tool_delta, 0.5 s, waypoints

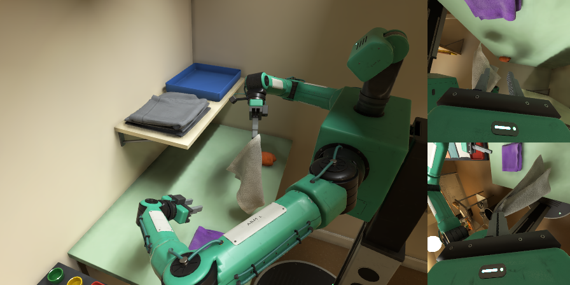R 161 555 865, -6 70 -71, 14 71 69, 2. L -57 756 704, 61 48 63, -74 5 67, 40. Base. Camera 953, 1 56 83, 100 -2 0

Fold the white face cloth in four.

R493487514498477477498 L486485508521491512500 B500500500
